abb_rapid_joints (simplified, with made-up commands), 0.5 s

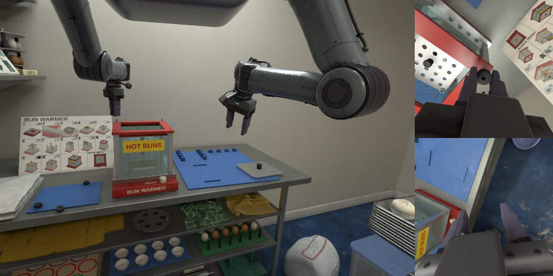R joints -33 17 -18 137 28 -82 41, 295 -226 319, 34 0 -94, -67 -70 -24, 56. L joints 37 3 -5 58 44 -97 92, 612 300 312, 0 0 -100, 73 68 0, 24. Torso joints 774. Base. Camera -511 -21 482, 96 -12 -25, -11 -99 5
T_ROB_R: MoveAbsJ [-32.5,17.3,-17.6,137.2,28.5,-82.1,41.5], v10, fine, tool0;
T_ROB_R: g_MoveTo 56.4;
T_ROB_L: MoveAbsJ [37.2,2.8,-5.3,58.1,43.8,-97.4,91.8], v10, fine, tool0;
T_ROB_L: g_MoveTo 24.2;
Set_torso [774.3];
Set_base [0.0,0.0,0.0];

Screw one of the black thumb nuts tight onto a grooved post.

T_ROB_R: MoveAbsJ [-32.5,17.2,-17.5,137.2,28.5,-82.1,41.4], v10, fine, tool0;
T_ROB_L: MoveAbsJ [37.6,2.4,-5.2,57.3,44.4,-96.8,92.9], v10, fine, tool0;
T_ROB_L: g_MoveTo 0.0;
Set_base [-0.1,-0.2,0.0];
